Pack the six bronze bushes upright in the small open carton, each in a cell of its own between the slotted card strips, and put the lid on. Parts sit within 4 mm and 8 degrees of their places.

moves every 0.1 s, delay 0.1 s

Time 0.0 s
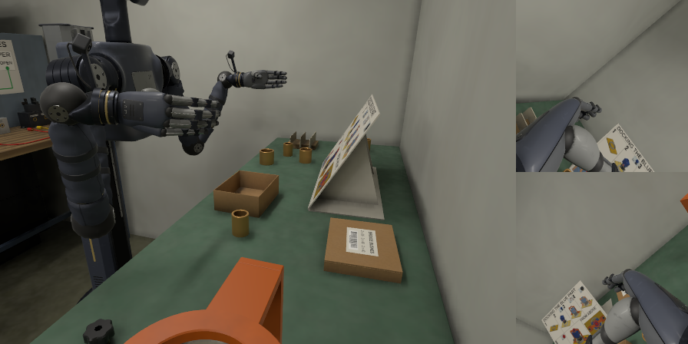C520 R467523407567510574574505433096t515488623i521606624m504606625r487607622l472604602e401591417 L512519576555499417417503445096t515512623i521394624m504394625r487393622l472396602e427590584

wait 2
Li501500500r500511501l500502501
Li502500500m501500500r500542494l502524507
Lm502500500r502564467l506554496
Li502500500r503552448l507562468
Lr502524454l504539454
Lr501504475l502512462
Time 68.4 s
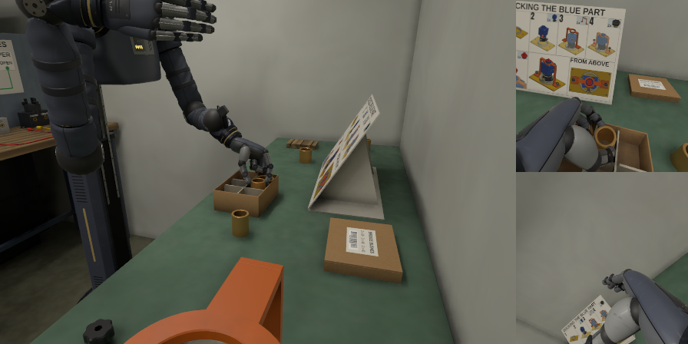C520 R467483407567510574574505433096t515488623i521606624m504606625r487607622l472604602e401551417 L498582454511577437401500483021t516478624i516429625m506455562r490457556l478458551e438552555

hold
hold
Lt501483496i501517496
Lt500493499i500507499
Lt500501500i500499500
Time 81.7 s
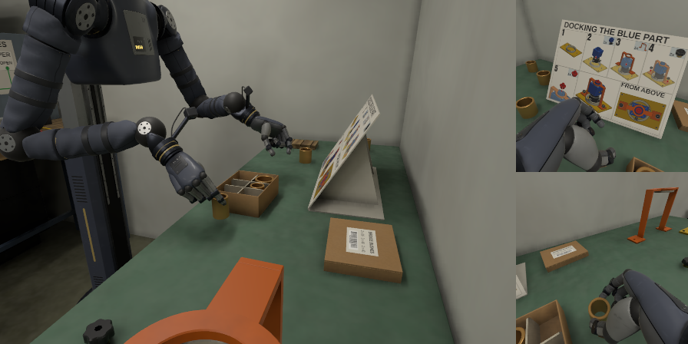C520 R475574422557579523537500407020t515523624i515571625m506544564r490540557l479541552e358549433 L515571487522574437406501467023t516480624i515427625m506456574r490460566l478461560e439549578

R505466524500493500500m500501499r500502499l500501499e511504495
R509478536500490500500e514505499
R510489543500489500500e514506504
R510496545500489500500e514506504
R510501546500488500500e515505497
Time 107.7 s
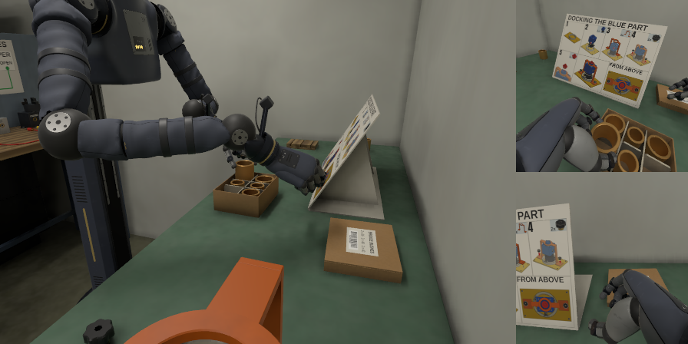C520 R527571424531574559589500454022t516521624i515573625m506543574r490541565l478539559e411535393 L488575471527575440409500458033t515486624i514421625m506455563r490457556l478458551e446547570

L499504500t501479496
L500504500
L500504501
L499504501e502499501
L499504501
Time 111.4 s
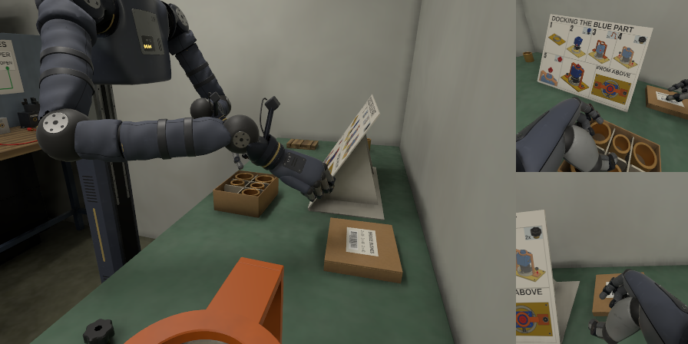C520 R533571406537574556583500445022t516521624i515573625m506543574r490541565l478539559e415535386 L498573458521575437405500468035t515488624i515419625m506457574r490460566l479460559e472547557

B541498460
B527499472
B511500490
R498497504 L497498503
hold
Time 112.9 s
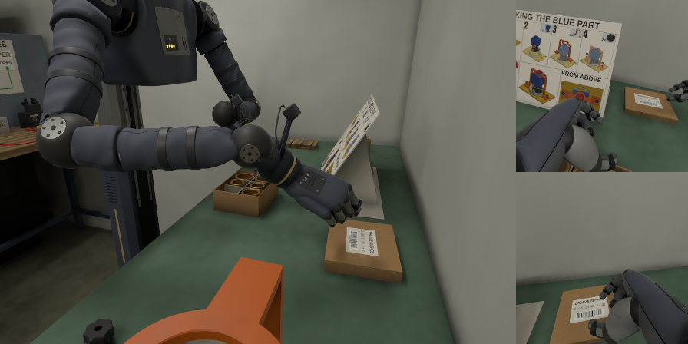C520 R538571388542574552577501437022t516521624i515573625m506543574r490541565l478539559e417535382 L509573448516575436403500476037t515489624i515417625m506457574r490460566l479460559e488546554

L510496551500495500500e502487545
L511497552500494500500e499485547
L511498552500494500500e497482547
L511497552500494500500e497478546
L512497552500494500500e497474545
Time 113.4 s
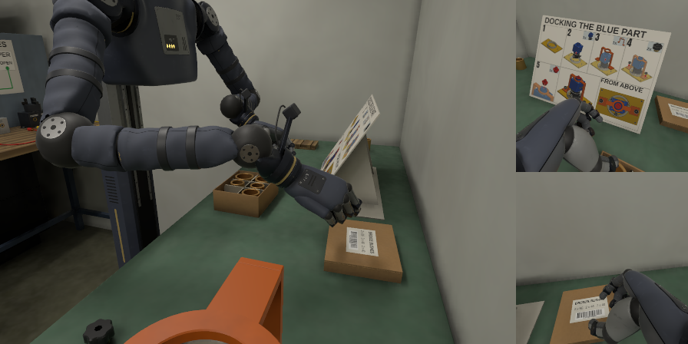C520 R537571388542574552577500437022t516521624i515573625m506543574r490541565l478539559e417535382 L515571474522575438406500467040t515491624i515415625m506457574r490460566l479460559e488540575

L515498551500494500500e497470543
L517498550500494500500e497466540
L520498549500494500500e497464537
L522499548500494500500e498462533
L525500547500494500500e498462528
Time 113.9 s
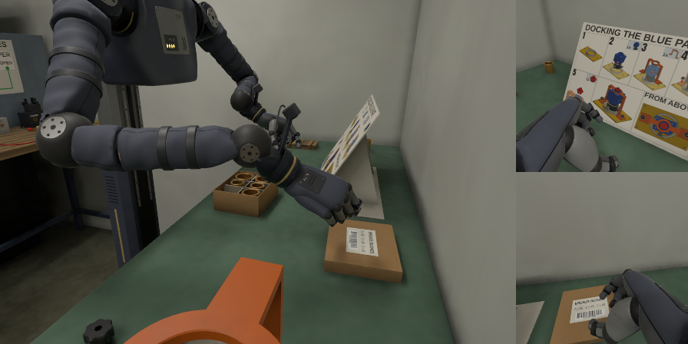C520 R537571388542574552577500437022t516521624i515573625m506543574r490541565l478539559e417535382 L525570505530575441411500455040t515491624i515415625m506457574r490460566l479460559e486518602

L528500546500494500500e497463523
L530501544501493500500e499465519
L532501542501493500500
L535501540500494500500
L536502539500494500500
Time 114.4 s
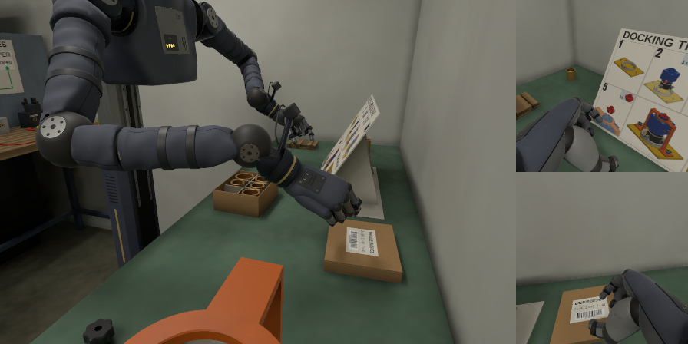C520 R537571388542574552577500437022t516521624i515573625m506543574r490541565l478539559e417535382 L542570529537575445417500445040t515491624i515415625m506457574r490460566l479460559e485499612

L537502538500494500500
L538502537500494500500
L539502537501494500500
L538502537501494500500
L538502537500494500500
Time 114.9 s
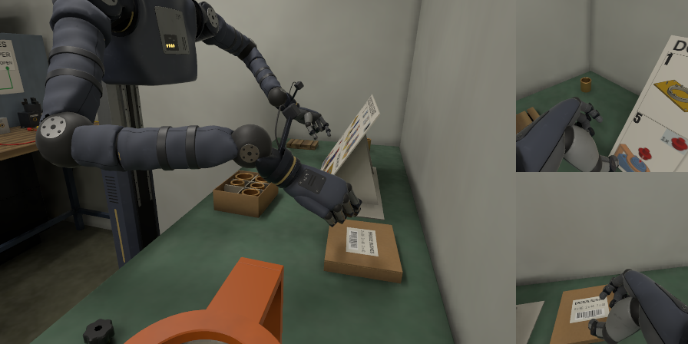C520 R537571388542574552577500437022t516521624i515573625m506543574r490541565l478539559e417535382 L561572548542575449423499437040t515491624i515415625m506457574r490460566l479460559e485493614

L538503537500494500500
L539502536501494499500
L538502536501494500500e507505495
L538502536500494500500e510506493
L539502537500494500500
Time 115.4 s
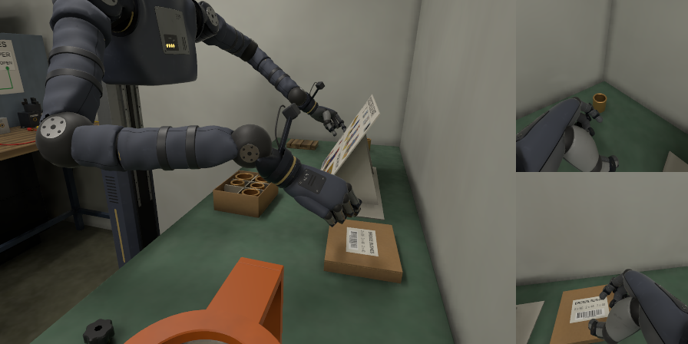C520 R537571388542574552577500437022t516521624i515573625m506543574r490541565l478539559e417535382 L584573571548575454431500428040t515491624i515415625m506457574r490460566l479460559e489495612

L538503537501494500500
L537502535501494500500
L531502530500494500500
L524501523500496500500
L513501512501498500500
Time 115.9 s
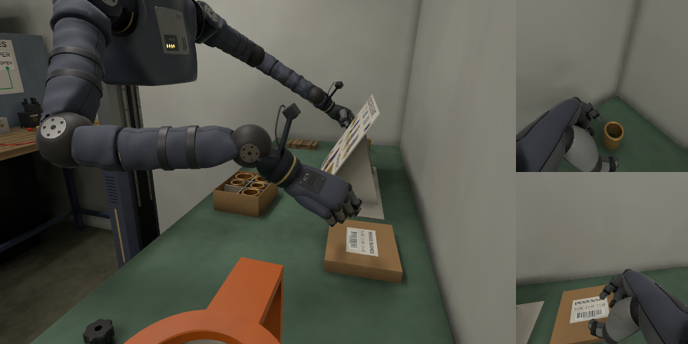C520 R538571388542574552577500437022t516521624i515573625m506543574r490541565l478539559e417535382 L604574590552575459439499421040t515491624i515415625m506457574r490460566l479460559e496501605

hold
hold
hold
L506509495
L512518491t500496500i500503500
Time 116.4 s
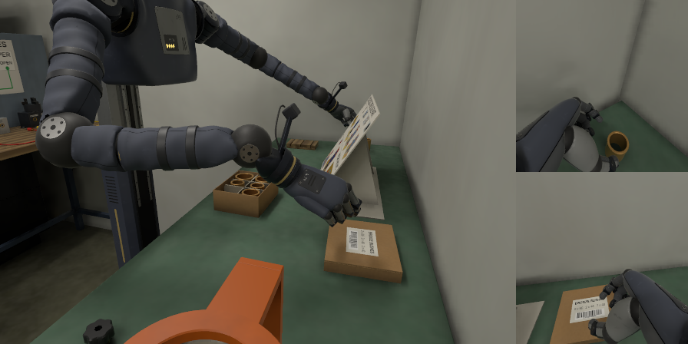C520 R537571388542574552577500437022t516521624i515573625m506543574r490541565l478539559e417535382 L606575592552575460440500420040t515491624i515415625m506457574r490460566l479460559e497503603

L513520490500499499500t500494500i500506500
L511517492t500497500i500503500
L509514493t500494500i500506500
L507511495500500500500t500501500i500499500
L503507497
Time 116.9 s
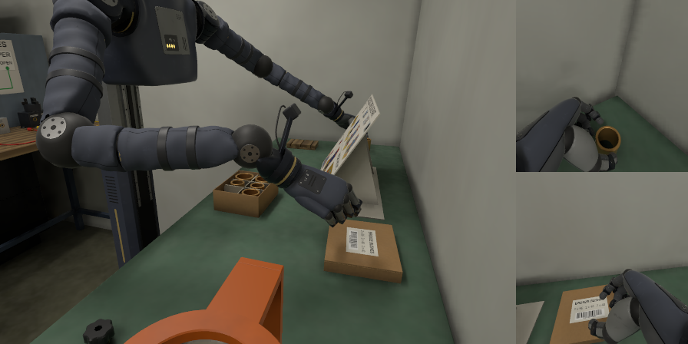C520 R537571388542574552577500437022t516521624i515573625m506543574r490541565l478539559e417535382 L613584587553575460440500420031t515485624i515421625m506457574r490460566l479460559e503512593

L501503499
hold
Lt500496500i500504500
L500499500t500495500i500505500
Lt500495500i500505500
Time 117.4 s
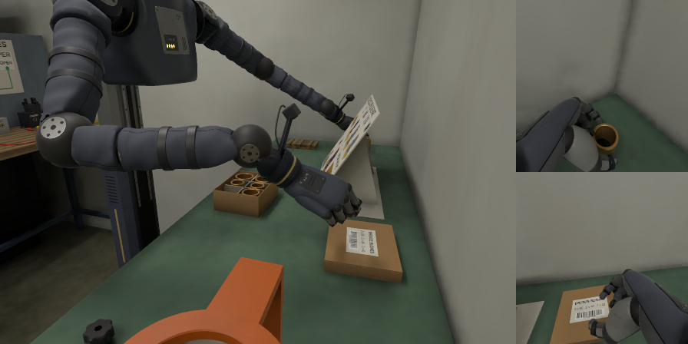C520 R537571388542574552577500437022t516521624i515573625m506543574r490541565l478539559e417535382 L613586587553575460440500420032t515486624i515421625m506457574r490460566l479460559e503512592

Lt500496500i500505500
Lt500496500i499500500
Lt500494499i500506499
Lt501487498i502514498m500500497r500500497l500500498
Lt502481496i503521496
Lt501481496m500500497r500500497l501500497
Lt501479495i502521495m500500497r500500497
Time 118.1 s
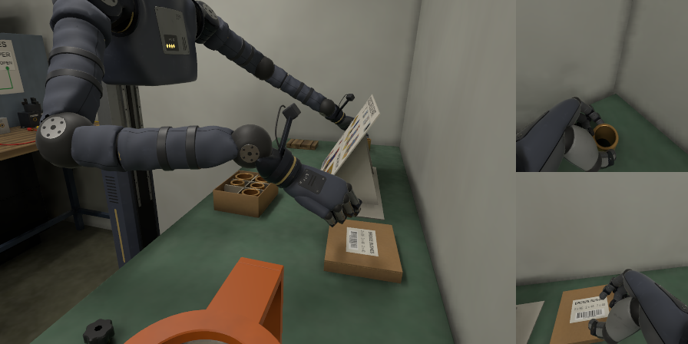C520 R538571388542574552577500437022t516521624i515573625m506543574r490541565l478539559e417535382 L613586587553575460440500420026t515482624i515425625m506456571r490460563l479460558e503512592

Lm500500497r500500497l501499498
Lm500500497l500500498
Lm500500497r500500497l500500498
L500497500e501495502
L500482500t502480496m500500497r500499497l500499498e500485511
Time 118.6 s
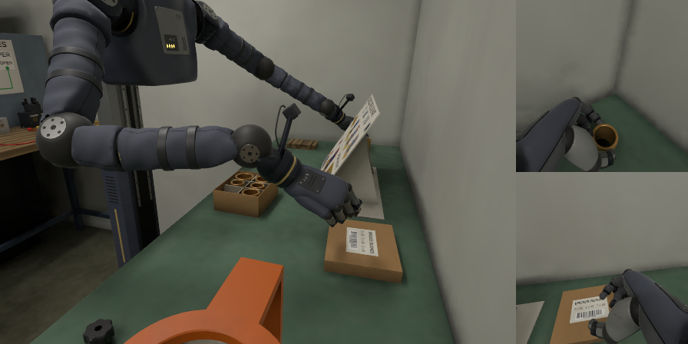C520 R537571388542574552577500437022t516521624i515573625m506543574r490541565l478539559e417535382 L613586587553575460440500420026t515481624i515425625m506456567r490460560l479460555e503512592

L499466500
L491456496500503500500
L482455489500506500500m500499498r499499499l500499498
L471467480500510500500
L463483473500513500500
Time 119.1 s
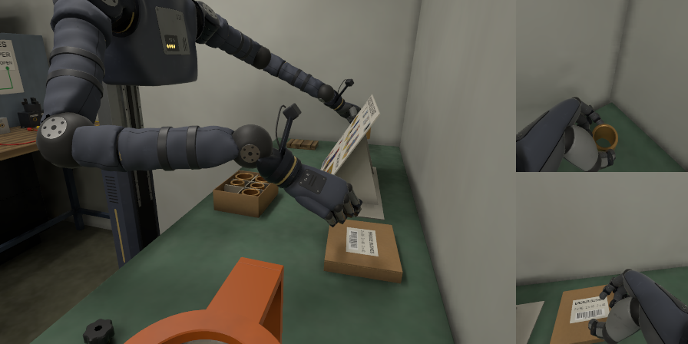C520 R538571388542574552577500437022t516521624i515573625m506543574r490541565l478539559e417535382 L608567583551575458436501423026t514482624i515425625m506456564r490459557l478459552e496497606

L459492470499515500500m500499499r500499499
L458496469499516500500
L457497469500516500500
L457497469500516500500
L458497469499516500500
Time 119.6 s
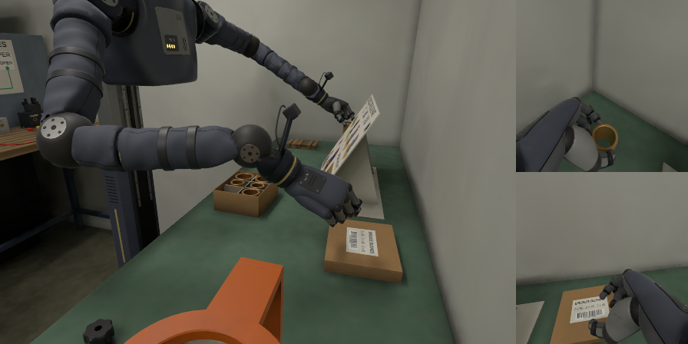C520 R538571388542574552577500437022t516521624i515573625m506543574r490541565l478539559e417535382 L587564568539575447419501442026t514482624i515425625m506455562r490458556l478458551e488489613

L458498468499516500500
L459497469500515500500
L458497469500515501500
L458497469500515501500
L458497469499515500500
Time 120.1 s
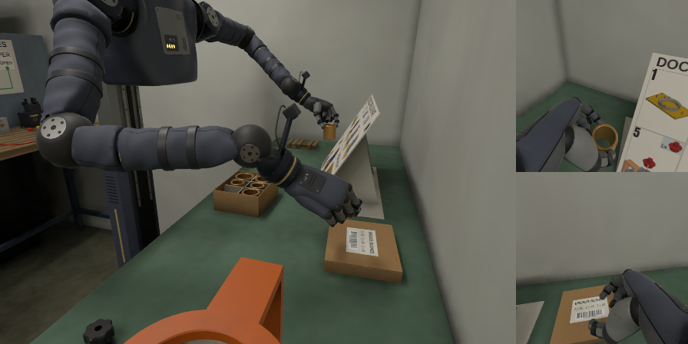C520 R538571388542574552577500437022t516521624i515573625m506543574r490541565l478539559e417535382 L564563550522575438405500467027t514482624i515425625m506455562r490458556l478458551e483481617

L459497469499515500500
L459497469500516500500
L459497469500516500500
L460498468500515500500
L461498466500515500500
